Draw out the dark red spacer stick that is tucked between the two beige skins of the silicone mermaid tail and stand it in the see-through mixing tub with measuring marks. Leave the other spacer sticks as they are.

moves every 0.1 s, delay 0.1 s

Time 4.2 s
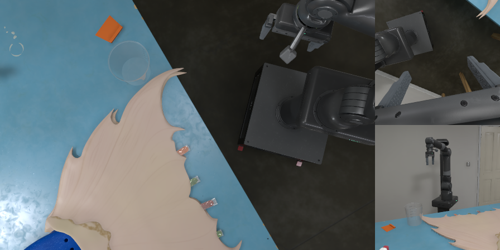C586 R558678314500600500403500525109e649645284

hold
R499502497
R498505493499502501500
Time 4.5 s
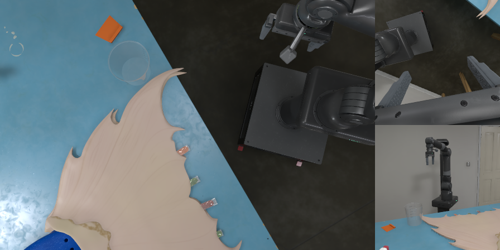C586 R557678314500600500403500525109e649645284

R495512484498504501500
R491519474498506502492
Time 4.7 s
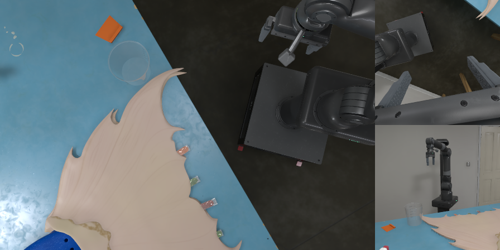C586 R557679312500600499404500527109e649645284

R487527464497508503500
R486531458496509503491
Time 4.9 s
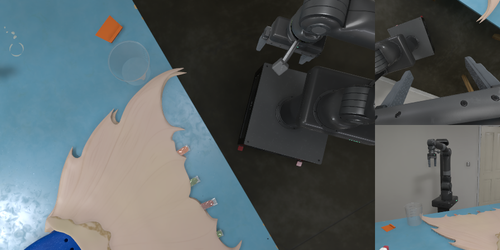C586 R555684306498600498405499531101e650645283

R485533455496510503500
R484534453496510504490
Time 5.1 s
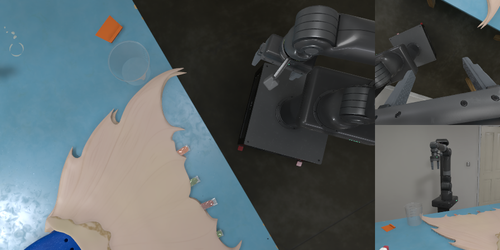C586 R552691297496600495407498538092e651645283

R484534453496511504500
R484534453495511504488
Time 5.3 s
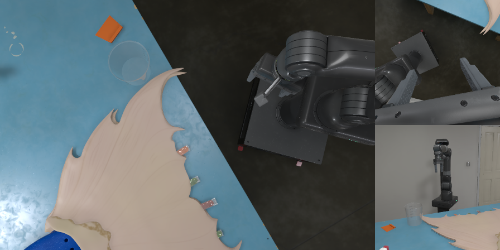C586 R548698287493600493411497545083e652645283

R484534454495510504500
R485534454496510504487
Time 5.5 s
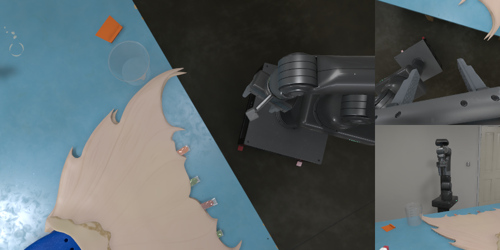C586 R545705278490599491415496552072e651645283

R484534453496510504500
R484534453495511504490
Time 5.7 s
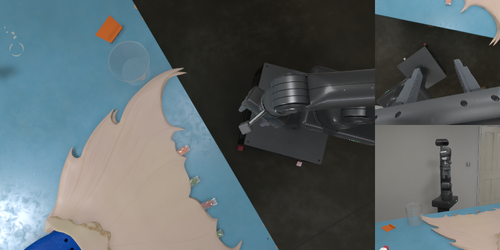C586 R542712268487599489419495558061e650645283

R484534454495511504500
R484534454496510504493
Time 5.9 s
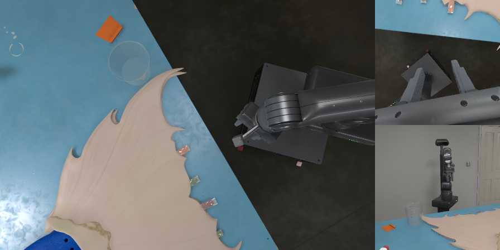C586 R539719259483598487424495564053e647645283

R484534454496510504500
R484535454495510504500
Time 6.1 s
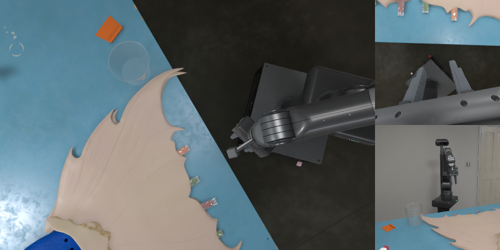C586 R536726250480597486428495570046e643645282

R484535455495510504500
R484535455496511504500
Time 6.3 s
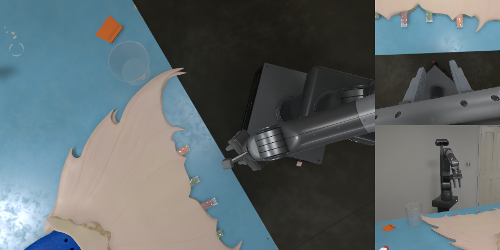C586 R533734240476596485434496575046e637645282

R484535455496511504500e462506495
R484536455496510504497
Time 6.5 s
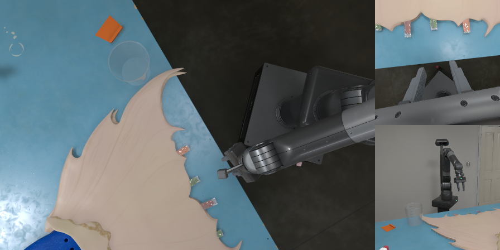C586 R529741231473595485440496580046e630646281

R483537457495510504500
R484538456495510504500
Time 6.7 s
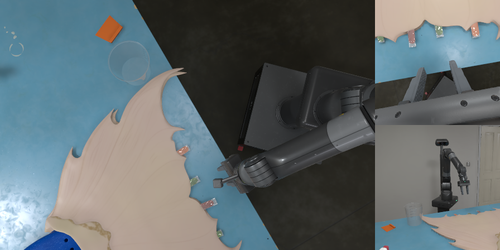C586 R526748222469594484446497584046e622647279

R484538458496510504500
R485539458496510504500
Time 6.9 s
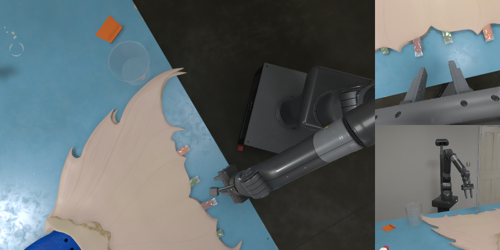C586 R523756213466592483453499588043e614650276

R487538462497507503500
R488536467
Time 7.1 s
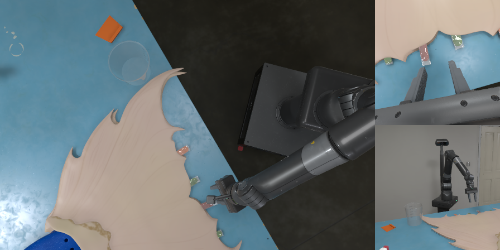C586 R520764205462591483459500591043e607653270

R491528476500501501500
R494519485
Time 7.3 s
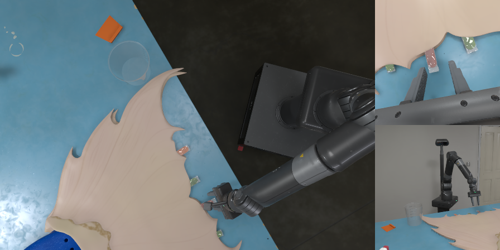C586 R518771198462591483460500592043e601657264

R497509493
R498504498
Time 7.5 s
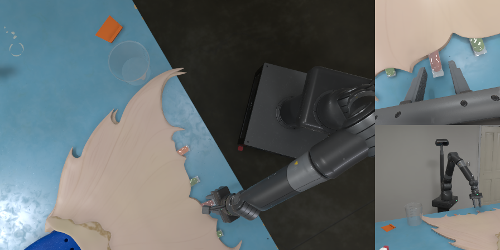C586 R517774196461591484461500592043e598659260

hold
hold
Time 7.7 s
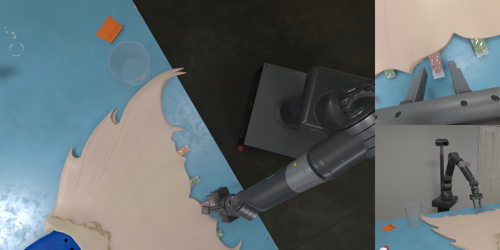C586 R517775196461591484461500592043e597660259

R500503499
R501508497
R501513496e493505495
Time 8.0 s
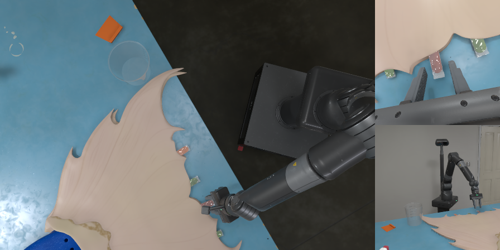C586 R517775196461591483461500592043e597660259

R500516497
R500515499
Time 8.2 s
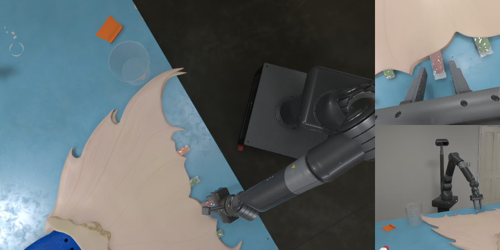C586 R517778195461591483460500592043e596661257

R501512499500500500473
R500508500
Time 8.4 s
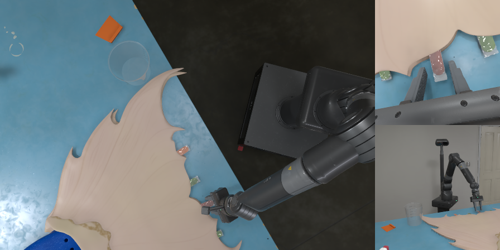C586 R517781194461591484461500592043e594662256

hold
hold
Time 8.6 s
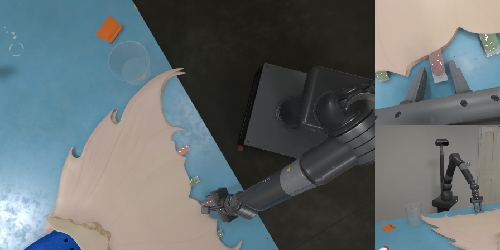C586 R517783194461591484461500592043e594663255

R500500500
hold
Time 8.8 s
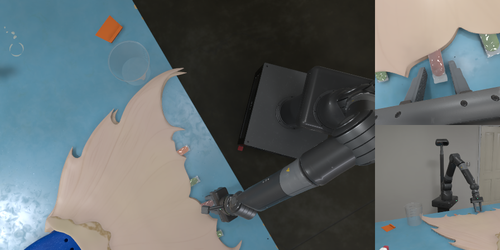C586 R517783194461591484461500592043e594663255

hold
hold
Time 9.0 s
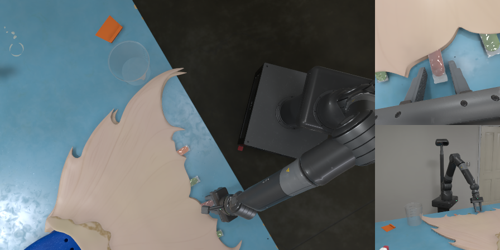C586 R517783194461591484461500592040e594663255

hold
hold
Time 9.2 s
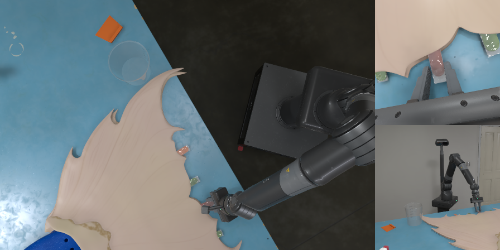C586 R517783194461591484461500592024e594663255

hold
R501499500
R505499502500500500491
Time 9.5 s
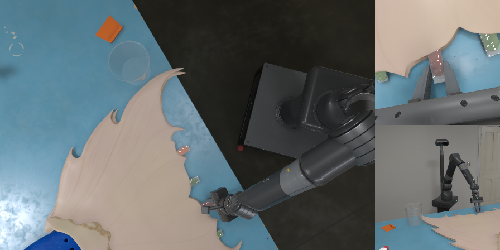C586 R517783194461591484461500592024e594663255

R511499505
R522499510
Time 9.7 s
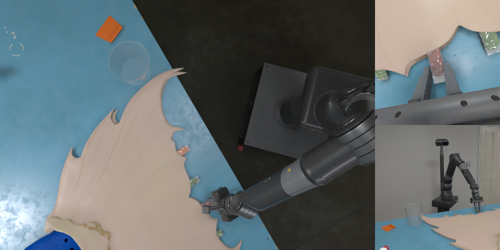C586 R518783195461591484461500592024e594663255

R533499514
R542498517
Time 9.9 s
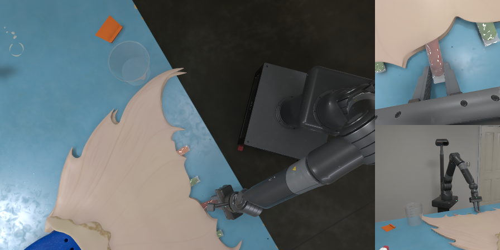C586 R523783197461591484461500592024e597661255

R545499519
R547499519
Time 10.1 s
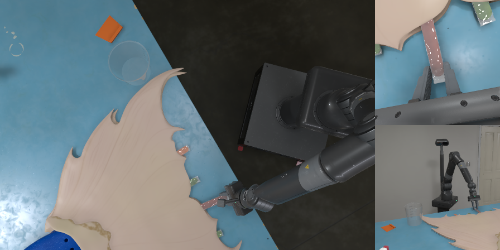C586 R532783201461591483461500592024e603658256

R547499520
R547499520
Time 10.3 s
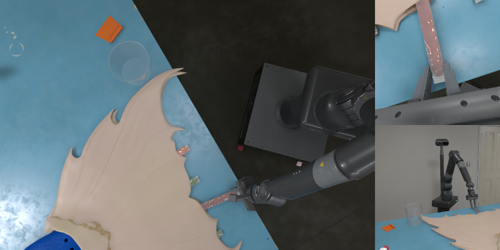C586 R542783205461591483461500592024e611654258

R545497519
R536487514
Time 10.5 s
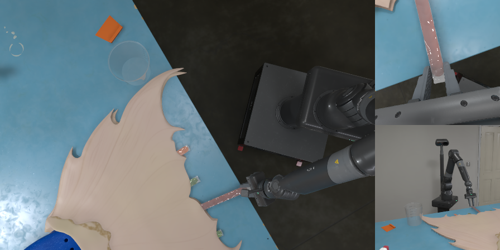C586 R552783209461591483461500592024e618651260

R523477509
R510477505
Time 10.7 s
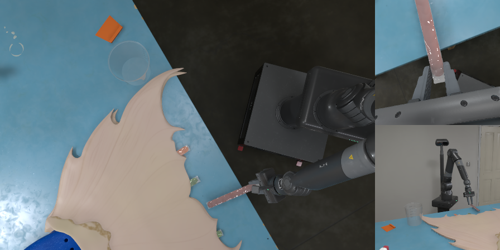C586 R558779212461590483461500592024e625649264

R503483502
R500491499
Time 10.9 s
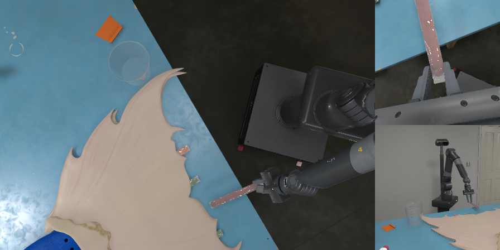C586 R560775212461591484461500592024e629647269

hold
hold
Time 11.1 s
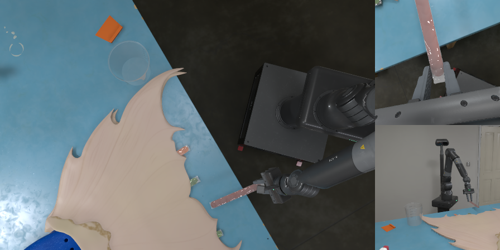C586 R560774212461591484461500592024e630647271

hold
R497496503501499499500
R493491507503499498500
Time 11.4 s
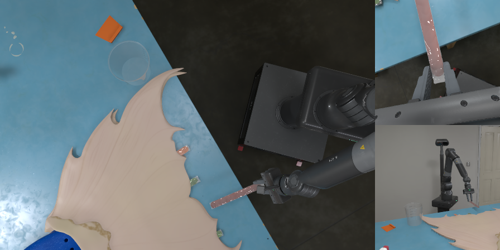C586 R560774212461591484461500592024e630647271

R486482513506497497500
R480475518509496495500
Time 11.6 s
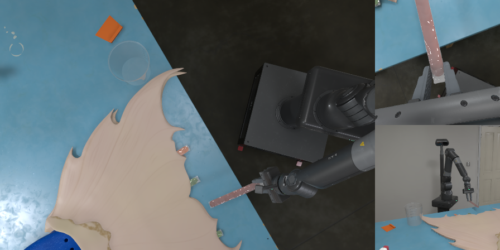C586 R558771214463592486460498591024e630647272

R475468524512494493500
R471464527514493492500
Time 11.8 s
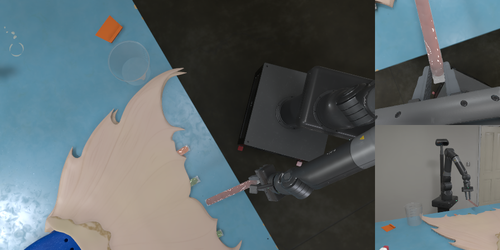C586 R554766218467594491456493590024e631646274

R469462529515493492500
R468462530516493492500
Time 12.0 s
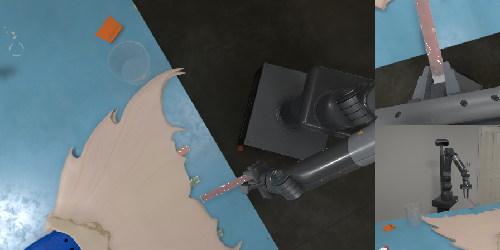C586 R548758224473596499451487586024e631646275

R468462531516493492500
R467463531516493492500
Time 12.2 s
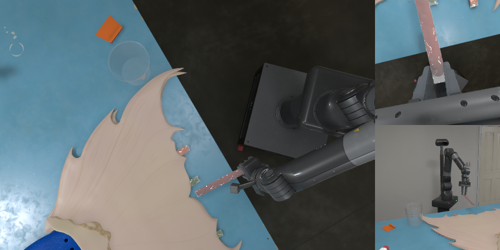C586 R541750230479597508446481582024e629647274

R467463531517493492500
R466464531517492492500
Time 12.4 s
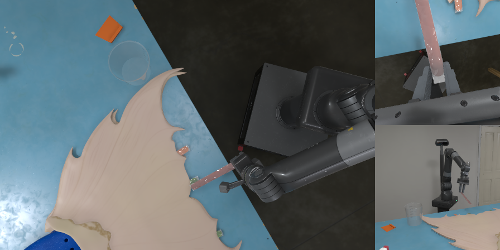C586 R535742236484597518440476577024e625647273

R466465531517492491500e471508492
R465466532517493491500
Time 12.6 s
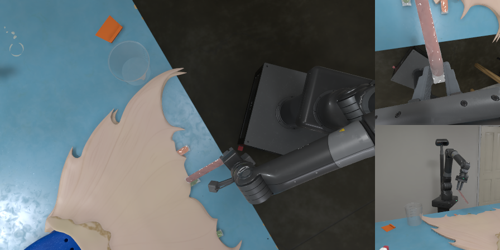C586 R528735243488595528434471570024e620649271

R465467532517493492500
R465468532517492492500
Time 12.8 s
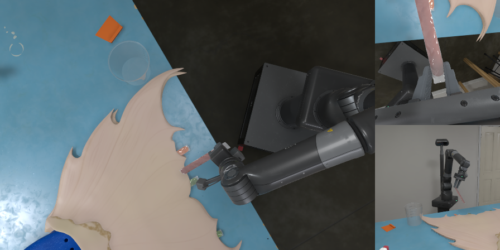C586 R521727249493592538429469563024e614651270

R465470532517492492500
R465472531517492492500
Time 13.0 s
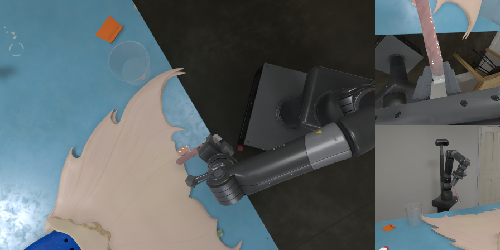C586 R514721255496588548424466555024e608653268

R464474531518492492500
R464476531518492492500
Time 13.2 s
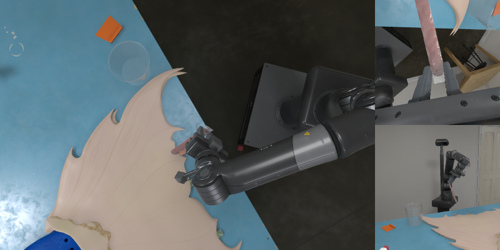C586 R507715262498582557419465547024e602656266

R464478531517492492500
R464479531517492492500
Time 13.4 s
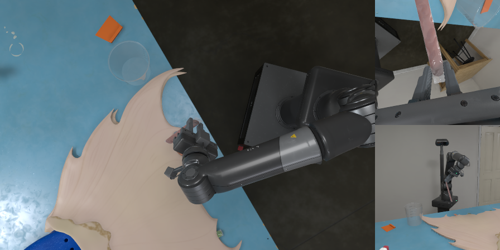C586 R500710268500575567414466538024e595660264

R463481531517492492500
R463483530518491492500
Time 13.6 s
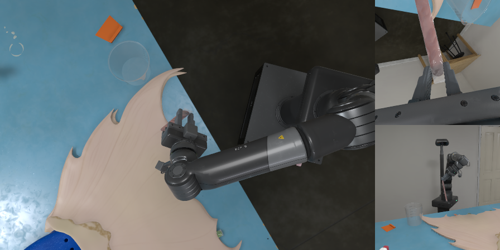C586 R493706274500567574410467530024e589664262

R464486530518491492500
R463488529517492491500
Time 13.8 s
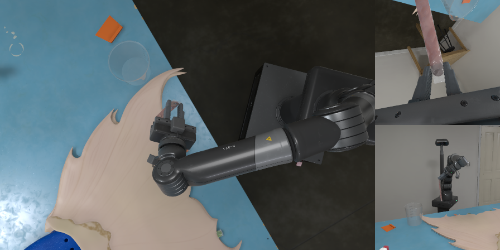C586 R485703281500557582407470521024e583668261

R463490530517492491500
R463492529517491492500
